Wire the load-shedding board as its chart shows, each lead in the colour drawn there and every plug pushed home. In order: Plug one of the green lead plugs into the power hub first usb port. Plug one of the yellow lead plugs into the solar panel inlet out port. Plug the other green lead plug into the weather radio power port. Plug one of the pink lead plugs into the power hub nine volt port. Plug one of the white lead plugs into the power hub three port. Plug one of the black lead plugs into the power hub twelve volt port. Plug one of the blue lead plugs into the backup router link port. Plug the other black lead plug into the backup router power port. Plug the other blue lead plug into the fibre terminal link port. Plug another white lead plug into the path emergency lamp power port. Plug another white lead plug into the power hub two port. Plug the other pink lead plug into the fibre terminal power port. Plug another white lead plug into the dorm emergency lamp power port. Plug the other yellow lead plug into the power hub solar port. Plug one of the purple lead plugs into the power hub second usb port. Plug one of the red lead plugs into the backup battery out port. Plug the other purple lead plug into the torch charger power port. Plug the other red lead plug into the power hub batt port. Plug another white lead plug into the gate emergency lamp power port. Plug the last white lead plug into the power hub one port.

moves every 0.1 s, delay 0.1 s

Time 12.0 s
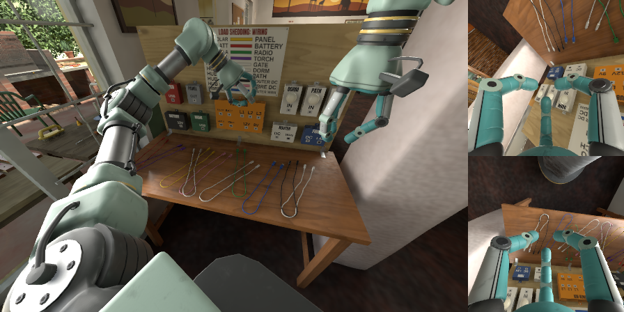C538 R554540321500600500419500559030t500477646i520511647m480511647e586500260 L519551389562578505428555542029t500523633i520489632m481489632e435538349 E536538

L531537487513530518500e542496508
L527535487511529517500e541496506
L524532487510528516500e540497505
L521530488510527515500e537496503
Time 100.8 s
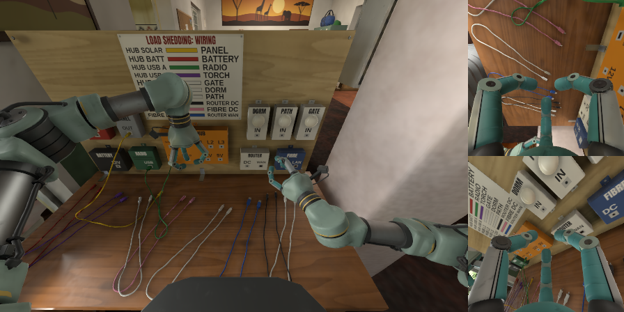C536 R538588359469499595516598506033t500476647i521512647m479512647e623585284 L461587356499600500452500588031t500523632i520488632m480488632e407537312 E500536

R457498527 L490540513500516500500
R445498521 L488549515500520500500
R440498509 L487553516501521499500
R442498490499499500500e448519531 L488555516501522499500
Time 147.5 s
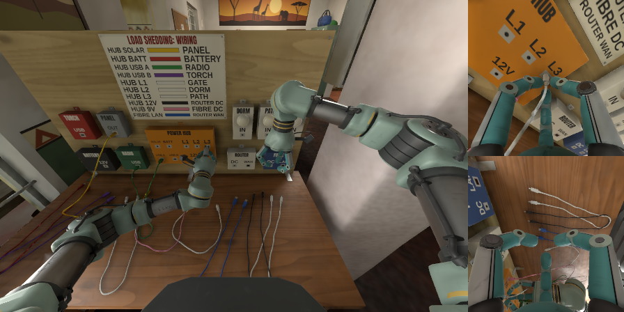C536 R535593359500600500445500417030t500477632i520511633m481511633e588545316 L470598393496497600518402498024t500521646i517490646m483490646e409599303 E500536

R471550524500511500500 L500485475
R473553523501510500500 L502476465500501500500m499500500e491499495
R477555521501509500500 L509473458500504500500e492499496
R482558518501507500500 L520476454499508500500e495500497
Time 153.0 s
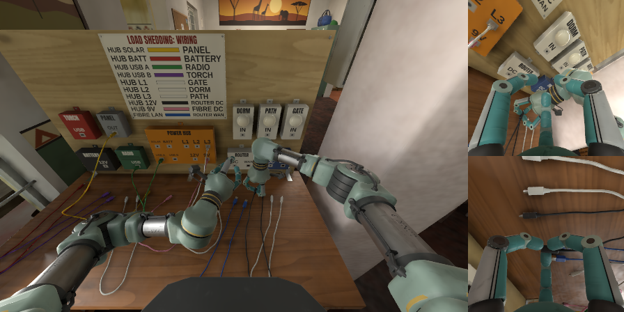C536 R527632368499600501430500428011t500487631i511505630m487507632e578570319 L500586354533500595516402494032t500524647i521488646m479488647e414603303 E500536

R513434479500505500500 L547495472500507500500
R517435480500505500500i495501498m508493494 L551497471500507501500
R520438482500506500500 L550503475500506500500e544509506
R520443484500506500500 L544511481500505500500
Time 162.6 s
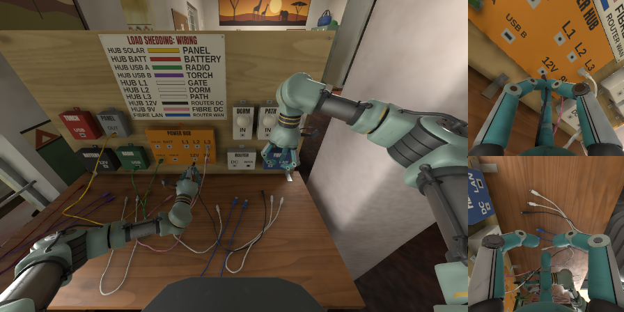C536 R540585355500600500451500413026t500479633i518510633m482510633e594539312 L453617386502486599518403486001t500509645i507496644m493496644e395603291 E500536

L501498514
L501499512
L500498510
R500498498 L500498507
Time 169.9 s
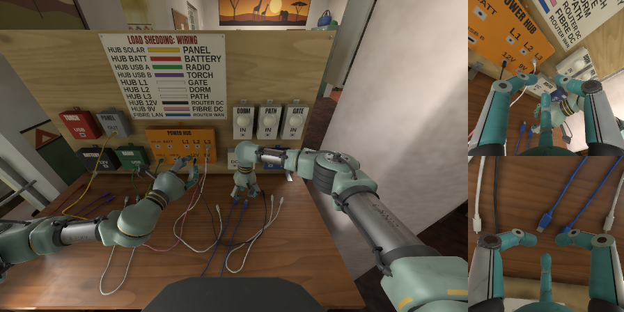C536 R512640367500600500405500532034t500475632i522512633m478512633e564566322 L461587357530500595516401494033t500524647i521488646m479488646e375582282 E500536

R504527488500502500500
R503528490
R502524494500501500500
R502517497
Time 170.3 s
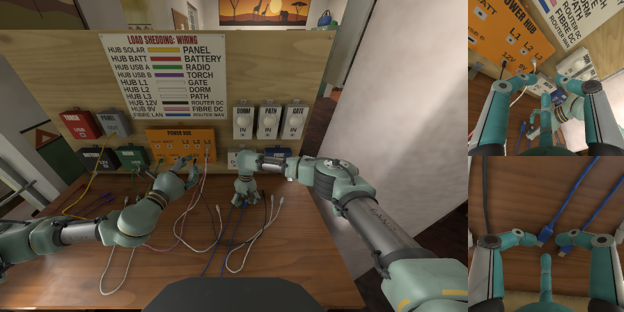C536 R513650364500600500406500534034t500475632i522512633m478512633e565572321 L461587357530500595516401495033t500524647i521488646m479488646e375582282 E500536

R501509498
hold
hold
R501501498t500505500i497499500m503498500
Rt500506500i496498500m504498500
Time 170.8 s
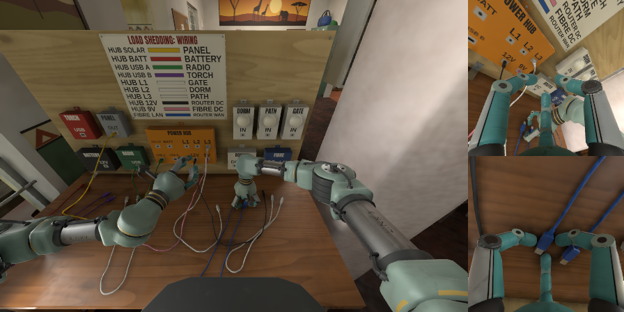C536 R513652364500600500406500534034t500475632i521512632m478512632e565574321 L461587357530500595516401494033t500524647i521488646m479488646e375582283 E500536

hold
Rt500503501i496498501m504498501
Rt500502501i496498501m504498501
Rt500500501
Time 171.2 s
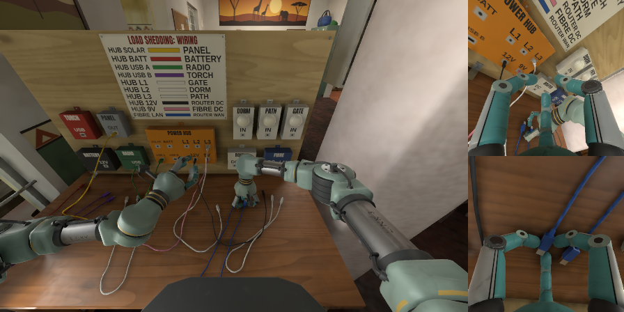C536 R513652364500600500406500534024t500481632i518510632m482510632e565574321 L461587357530500595516401494033t500524647i521488646m479488646e375582283 E500536

Rt500499499i499499499m501500499
Rt500502498i497498497m503498497
Rt500505496i494496495m506496495
Rt500506497i493495496
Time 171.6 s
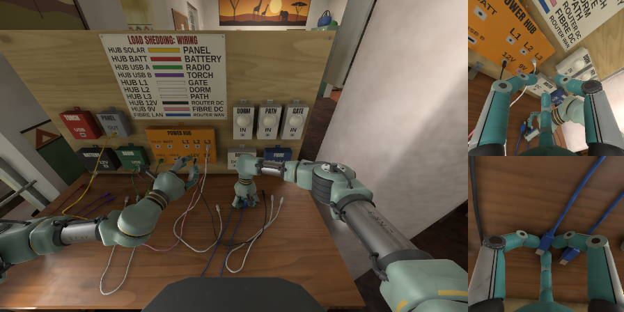C536 R513652364500600500406500534020t500481631i515509631m485509631e565574321 L461587357530500595516401495033t500524647i521488646m479488646e375582283 E500536

Rt500506498m505496498
Rt500506498i496494497m503497499
hold
Ri497493497m501496499
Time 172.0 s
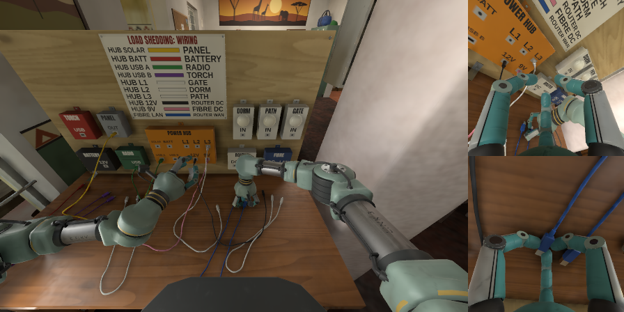C536 R513652364500600500406500534015t500482631i512509630m489508630e565574321 L461587357530500595516401494033t500524647i521488646m479488646e375582283 E500536

hold
hold
R500495499 L510498496499500499500
R500489498 L521498494499501497500
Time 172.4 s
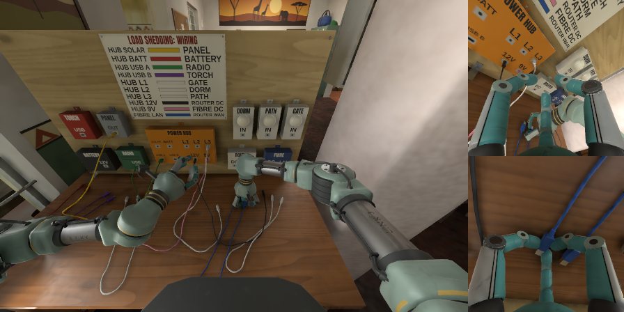C536 R513652364500600500406500534015t500482631i512509631m489507630e565574321 L461587357530500595516401495033t500524647i521488646m479488646e376582283 E500536

R501479498501501500500t500507497i498492497 L536497490498502495500
R501470497 L545497488498502493500
R501459496501502500500 L554497485497503492500
R502450494501502499500t500506496i498492496m500496499 L559496484497503491500e551529532
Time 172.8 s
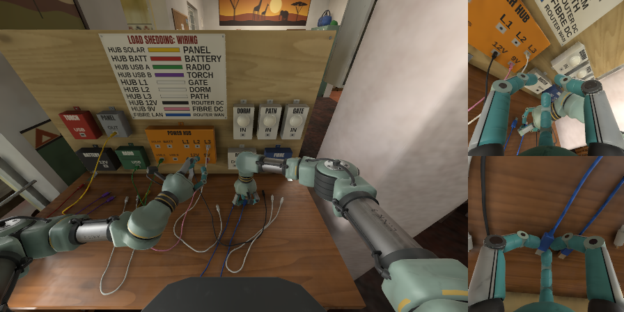C536 R513646363500600501406500535015t500482632i512509631m489507630e567568321 L472587354532500595510401497033t500524647i521488646m479488646e386590291 E500536

R505442493501503499500 L561497483496504491500e556528530
R510439492501503498500 L562496483496504491500e560528527
R518440492501504498500 L561497483496504491500e563528522
R524442493501505498500 L561497483497503491500e565527518
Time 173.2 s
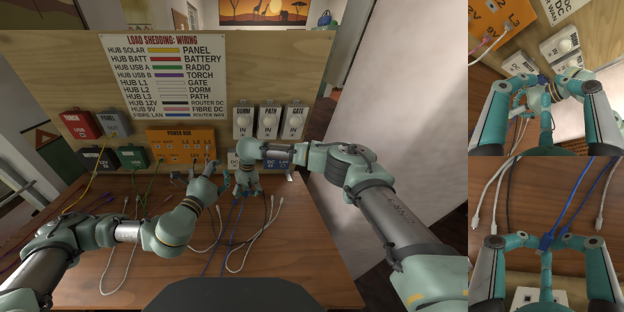C536 R514627362502600502408501538015t500482632i512508631m489507630e572554321 L493586349537501593499400501033t500524647i521488646m479488646e406600300 E500536

R532445494501505498500i499492496m499496499 L561498483497503491500
R536449494501505498500 L561499484497503491500
R537454495501505498500 L555505487497503492500
R535459495501505498500 L548512490498502494500
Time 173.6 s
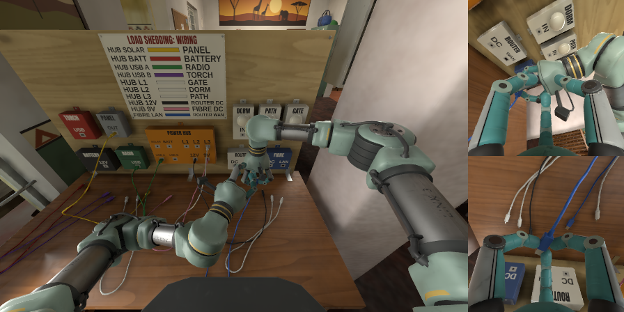C536 R525608360504600504410502544015t500481632i512508631m489507630e582541317 L514586344540500592488401505033t500524647i521488646m479488646e428609304 E500536

R528467496500504498500 L535517495
R520475497 L523517498
R511485498500501499500t500507496i499493497m498496500 L511511499
L504506499500501500500
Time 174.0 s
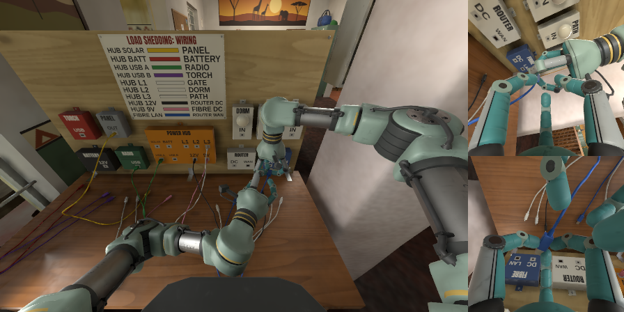C536 R534598359506600504412503548015t500481632i512508631m489507630e587534314 L525591342541500591484401507033t500524647i521488646m479488646e437613303 E500536

hold
L499499499
hold
hold
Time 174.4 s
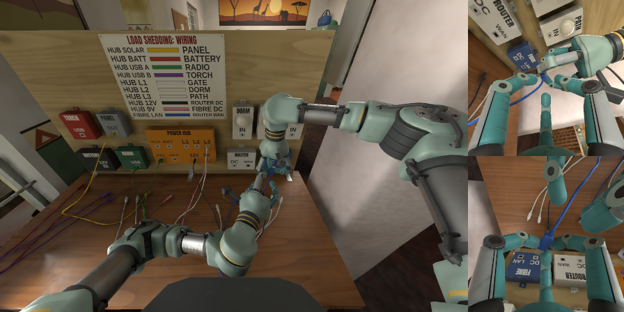C536 R535597359507600504412504548015t500481632i512508631m488506631e587534314 L526592342542500591485401507033t500524647i521488646m479488646e437613302 E500536

hold
hold
R498498499 L498499499
hold
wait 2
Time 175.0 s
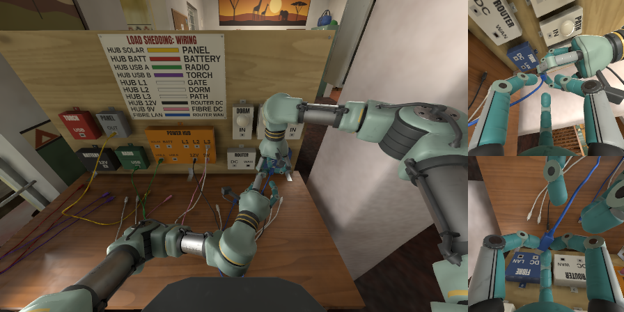C536 R535597359507600504412504548015t500481632i512508631m488506631e587534314 L526592342542500591485401507033t500524647i521488646m479488646e436613302 E500536

R499499499
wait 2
L504500503499501500500t500495500i496502500m504502500
L509502508
L513503512498502500500t500494500m504502500
L513503514t500496500i496502500m504503500
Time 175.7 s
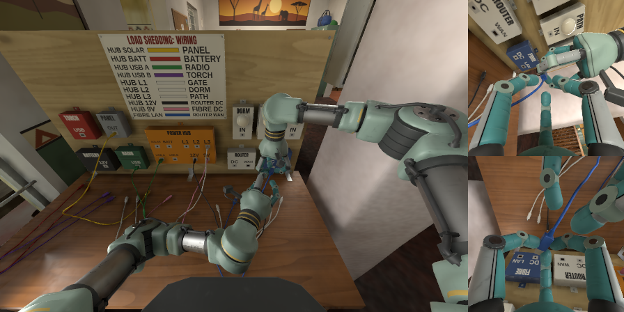C536 R535597359507600504412504548015t500481632i512508631m488506631e587534314 L528593345543501590485402508025t500520647i518489646m482489646e437612304 E500536

L510502513t500497499i497502499m503502499
L507500512t500492497i491506496m509506496
L504499507t500498499i498501499m502501499
R499498498 Lt500494498i493504497m507504497
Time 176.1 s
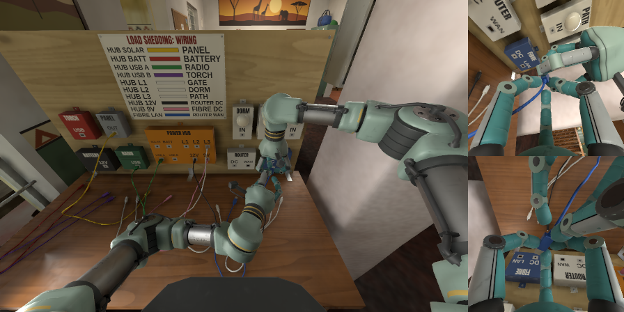C536 R535597359507600504412504548015t500481632i512508631m488506631e587534314 L531594349543502590485402509012t500514645i513493644m488493645e439610305 E500536

Lt500504502i503498503m497498503
Lt500499501i501500502m500500502
Lt500499502i500500503m500500503
Lt500496501i497502501m503502501
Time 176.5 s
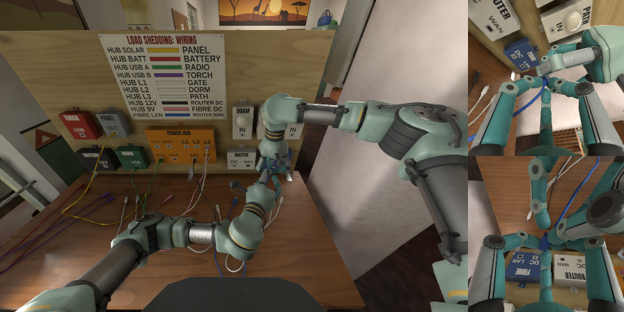C536 R535597359507600504412504548015t500481632i512508631m488506631e587534314 L532594349543502590485402509012t500513646i513493646m488493647e439609305 E500536

Lt500500501i499500500m501500500
Lt500495497i493504496m507504496
Rt500508495 Lt500499500i498501500m501501500
hold
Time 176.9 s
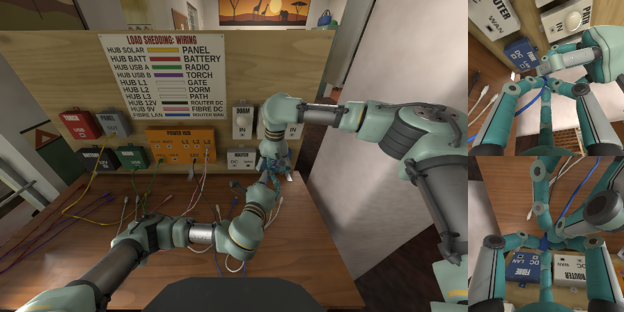C536 R535597359507600504412504548016t500481632i512508631m488507631e587534314 L532594349543502590485402509004t500509645i510495646m492496645e439609305 E500536

L500499501i499500501
L501499503t500497500i500499500m503501500
L501499504t500494500m505503500
L501498502e499494504
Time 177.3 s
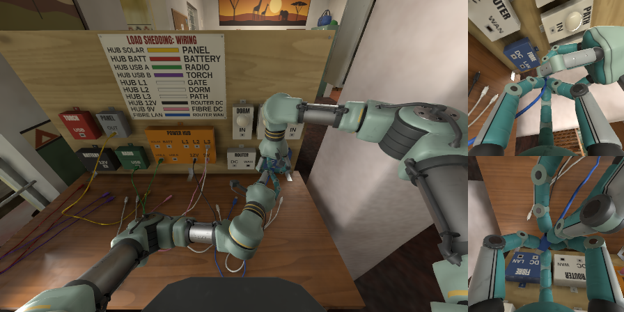C536 R535597359507600504412504548016t500482631i512508631m488507631e587534314 L532594350543502590485402509004t500508647i510494647m492495647e439609306 E500536

Lt500497499i495503498m504502498
Lt500490494i486508493m512508492
Lt500484490i478513487m519512486
Lt500483489i477513484m521513484
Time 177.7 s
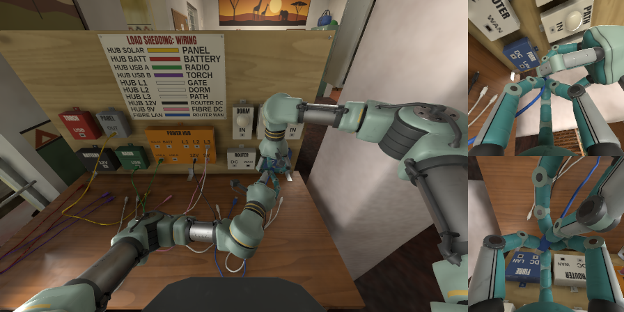C536 R535597359507600504412504548016t500482631i512508631m487507631e587534314 L532594350544502590485402509001t500507647i510495647m494496647e439608306 E500536

Li477513485m521512485
hold
Rt500504498i500497499m500498499 Lt500483490
Rt500499500i500499500m501500500
Rt500498500i501501500m499501500
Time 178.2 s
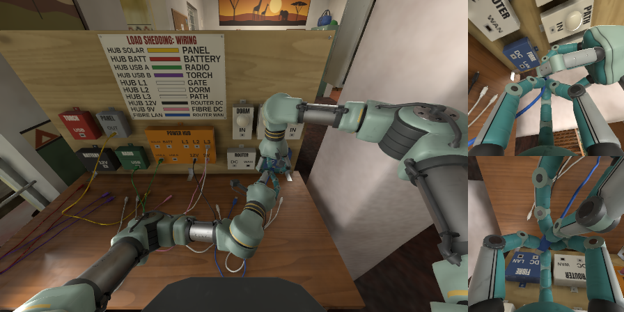C536 R535597359507600504412504548016t500482631i512509631m487507631e587534314 L532595351544502590485402509000t500507647i510495647m494497646e439608306 E500536

Rt500497500i503501500m497501500
Rt500497500i504502500m496502500
Rt500497500i504502500m496501500
Rt500499500i503501500
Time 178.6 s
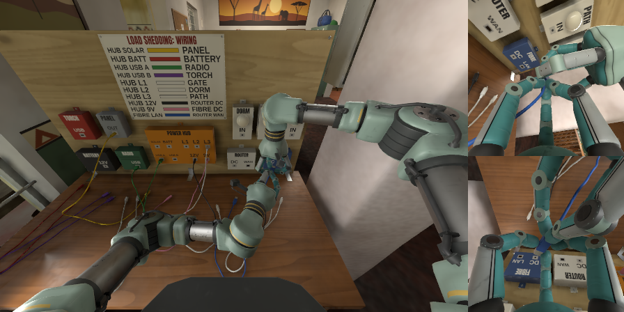C536 R535597359506600504412504548022t500478632i514510631m484509631e587534314 L532594351543502590485402509000t500507647i510495647m494497646e439608306 E500536

Ri503501500
hold
hold
Ri501500501
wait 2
R501494504
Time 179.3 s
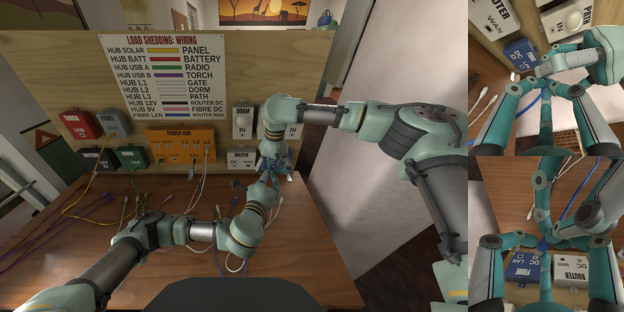C536 R535597359506600504412504548026t500477632i517512631m482509631e587534314 L532594351543502590485402509000t500507647i510495647m494497646e439608306 E500536

R502488510i500499500
R501475513
R500466511500497500500i501500500m498502500
R504465505500487500500t500500501i502500501m498502501
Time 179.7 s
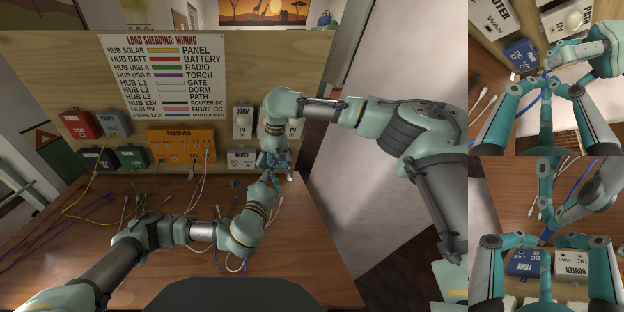C536 R535591363506600504412504547026t500477632i517511631m482509631e585531314 L532594351543502590485402509000t500507647i510495647m494497646e439608306 E500536

R509472499499477500500 L499500499
R514485495498469500500m499501501 L496506504500497501500
R517493493498466500500i501500501 L493515511501493501500
R517499492498464500500 L489526521502488502500
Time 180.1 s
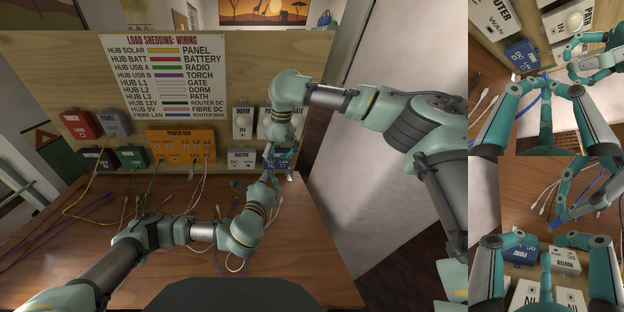C536 R539584363505600504402504517029t500477633i519511632m481511632e588530313 L531597353541502591485401509000t500507647i510495647m494497646e439609306 E500536

R517500491498464500500 L485535528502484502500
R516500491498464500500 L482541533503480503500
R516500491498464500500 L481544535503479503500
R516500491498465500500 L481544536503479503500e524512490
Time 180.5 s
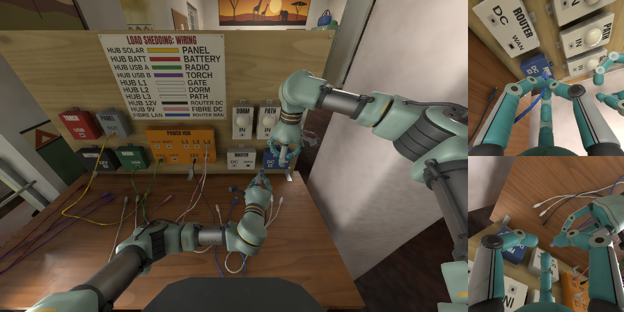C536 R545584360503600504403503474029t500477633i519511633m480511632e595535311 L525610364520500598487401503000t500507647i510495647m494497646e444615301 E500536

R516500491498465500500 L482542537503481503500
R517500491498465500500 L485537537503484503500
R516500491498464500500 L488531536502488502500
R515499491498466500500 L492521532
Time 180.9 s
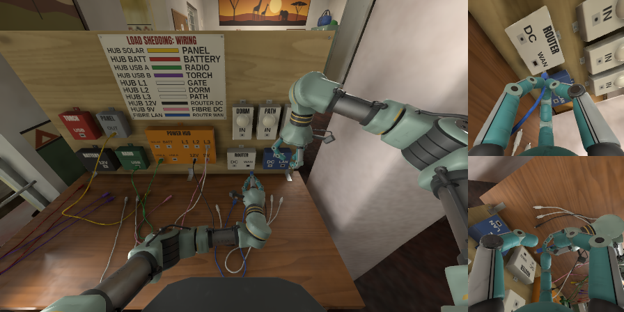C536 R550585358501600502419502441029t500477633i519511633m480511632e599539309 L520623375502497600490401497000t500507647i510495647m494497646e450617299 E500536

R513499492498469500500 L495513526500497500500
R510499493498476500500 L497505516
R507499495499482500500 L498501507
R504499496499489500500
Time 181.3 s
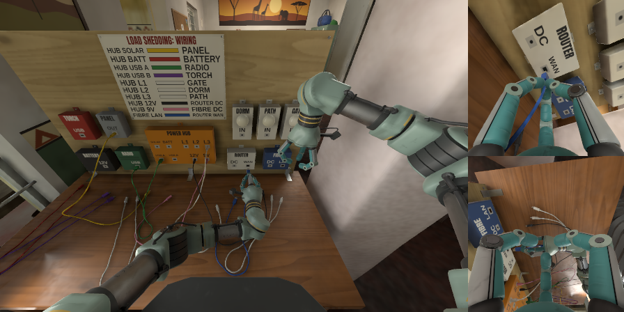C536 R555585355500600500446500416029t500477633i519511633m480511632e604543307 L518628384498496600491401496000t500507647i509495647m494497646e455615300 E500536

R501499498500495500500
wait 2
R499498499
hold
L500498502500499501500
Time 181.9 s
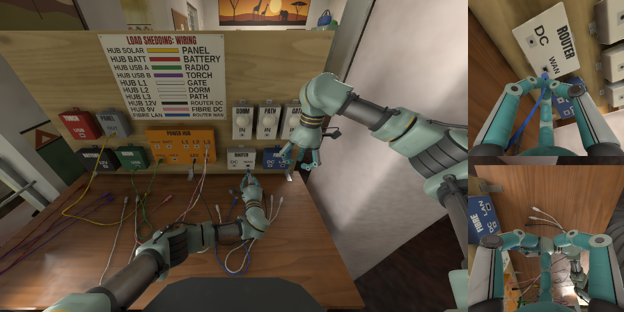C536 R556585355500600500450500413029t500477633i519511633m480511632e604544307 L519628384498497600491401496000t500507647i509495647m494497646e455615300 E500536

L501499509501498502500
L501498513502497502500
L501499513501498502500
L500498511
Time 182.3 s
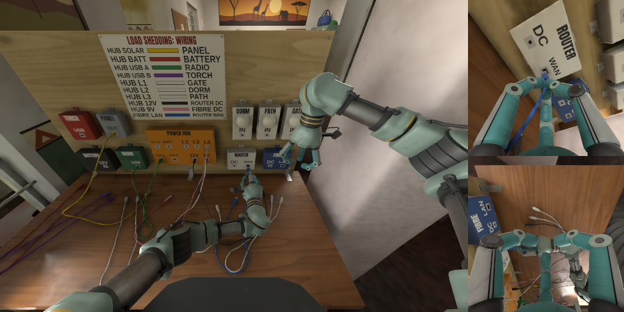C536 R556585355500600500450500413029t500477633i519511633m480511632e604544307 L519628388495495600493400495000t500507647i509495647m494497646e459614301 E500536

L499498509
L498498506
hold
hold
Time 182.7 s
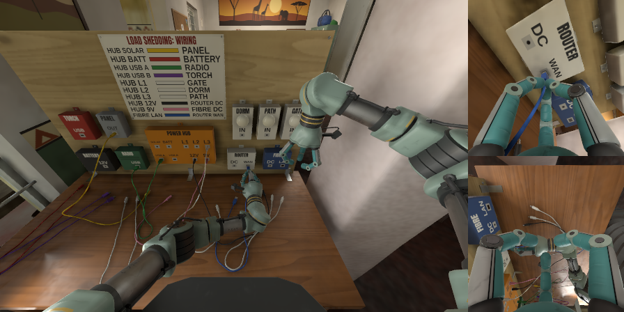C536 R556585355500600500450500413029t500477633i519511633m480511632e604544307 L519628391495495600494400495000t500507647i509495647m494497646e460612302 E500536

hold
L499498503
L499498506
L498497508
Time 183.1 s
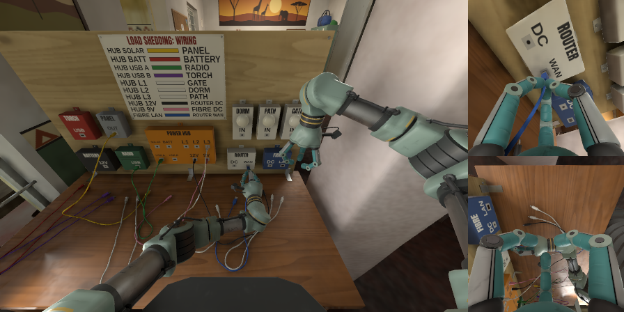C536 R556585355500600500450500413029t500477633i519511633m480511632e604544307 L519628391495496600494400495000t500507647i509495647m494497646e460612302 E500536

L498497509
L498498510
L498498512
L497497514501500500500
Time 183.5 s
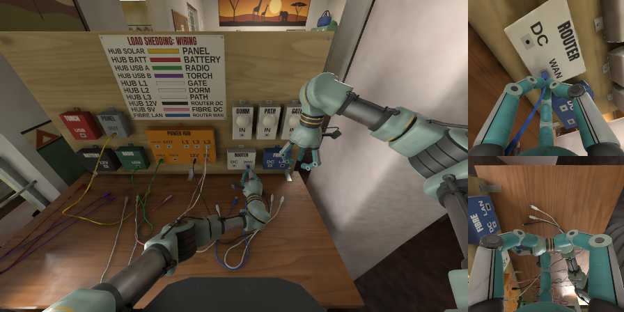C536 R556585356500600500450500413029t500477633i519511633m480511632e604544308 L520628393495496600494400495000t500507647i510495646m494497646e462612303 E500536

L497497516
hold
hold
L498498506
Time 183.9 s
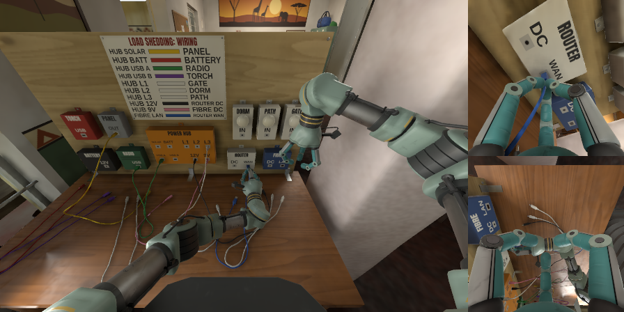C536 R556585356500600500450500413029t500477633i519511633m480511632e604544309 L520628395495495600494400495000t500507647i510495646m495498646e463611304 E500536

L498498501
L498498499
L498498497
L498498497
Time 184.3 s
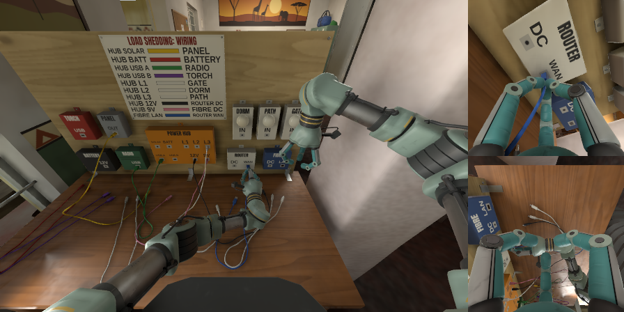C536 R556585356500600500450500413029t500477633i519511633m480511632e604544307 L519628393495495600494400495000t500507647i510495647m494498646e462611303 E500536

hold
hold
hold
hold
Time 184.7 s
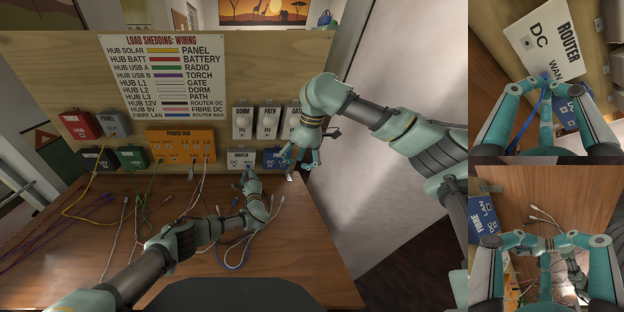C536 R556585355500600500450500413029t500477633i519511633m480511632e604544307 L519627393495495600494400495000t500507647i509495647m494498646e461612302 E500536

L499498499t500483490
L499498500t500491493i485508490m512506490
Lt500506498i500500497m497497498
L499498499t500515499i510494499m486491500
L500493490t500517500i512492500m485490501
L499487480i512492502m486491502e490503500
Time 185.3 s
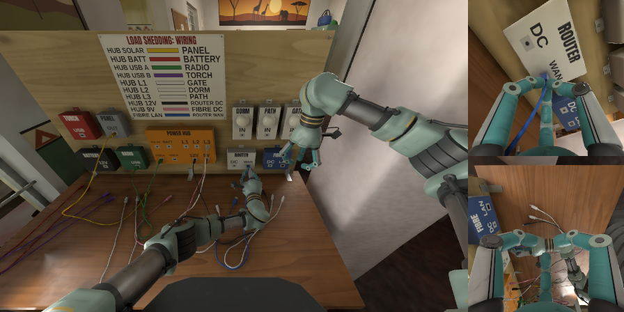C536 R556585355500600500450500413029t500477633i519511633m480511632e604544307 L519627393495495600494400495014t500516645i513493645m488493645e461612302 E500536

L496478469t500505501i506496501m494496501e480506499
L491470463500501501500i501499501
L479465462500503502500
L465464465500505504500
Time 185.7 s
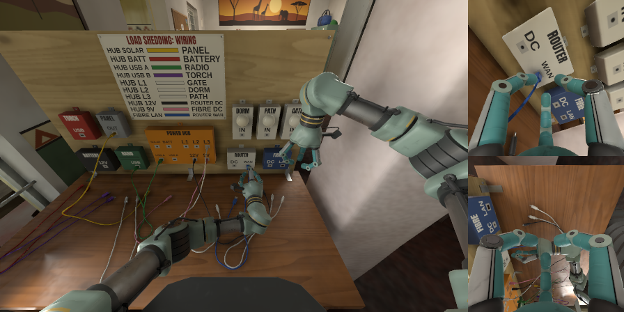C536 R556585355500600500450500413029t500477633i519511633m480511632e604544307 L518621385496495600494400495034t500525647i522487646m479488647e455613302 E500536

L452465471500507505500
L445467475500509506500
L442468477500509507500e422478500
L442469478500509507500e422471498
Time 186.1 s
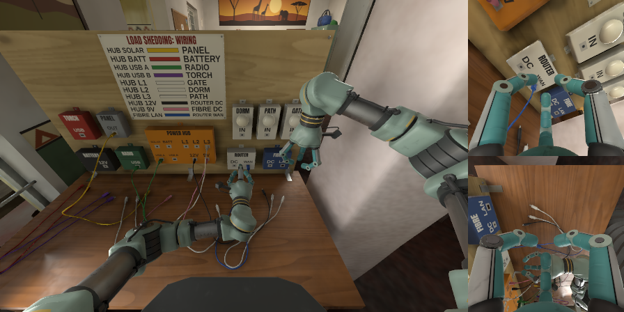C536 R556585355500600500450500413029t500477633i519511633m480511632e604544307 L503609373505496600500400496033t500524647i521488647m479488647e427612302 E500536

L443470478500509507500
L443470478500510507500
L442469478500510507500
L443470478500509506500
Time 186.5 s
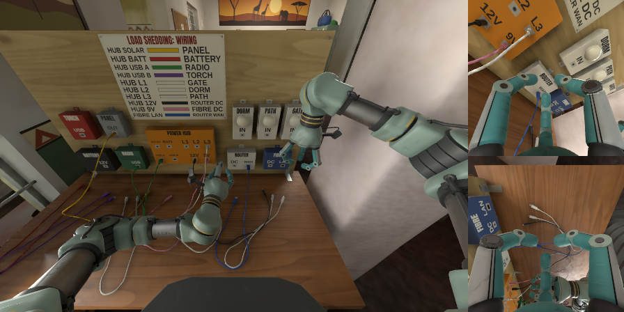C536 R556585355500600500450500413029t500477633i519511633m480511632e605544307 L486600367515497599507400496033t500524647i521488647m479488647e408603300 E500536

L446471479500508506500
L452474481500508505500
L461478484500507505500
L471484488500505503500
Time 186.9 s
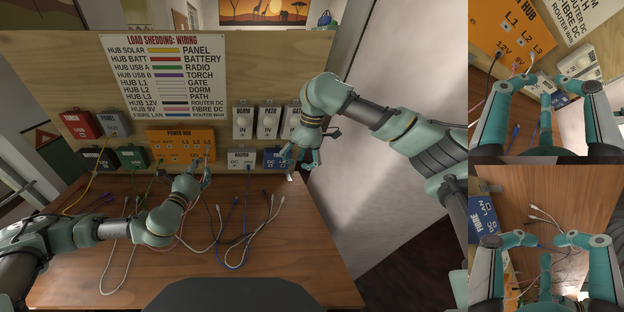C536 R556585355500600500450500413029t500477633i519511633m480511632e605544307 L466590359527499596514401495033t500524647i521488647m479488647e380585287 E500536

L484490493500503502500
L493494497
hold
hold
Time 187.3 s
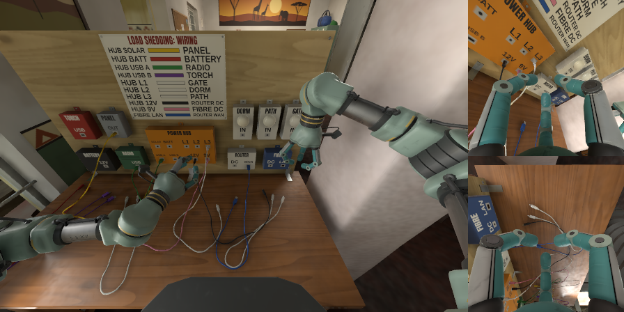C536 R556585355500600500450500413029t500477633i519511633m480511632e605544307 L460587357530500595516402495033t500524647i521488647m479488647e375581283 E500536

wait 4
L501499499
hold
L501499499
hold
hold
R500507502500503500500 L509499505e508498512
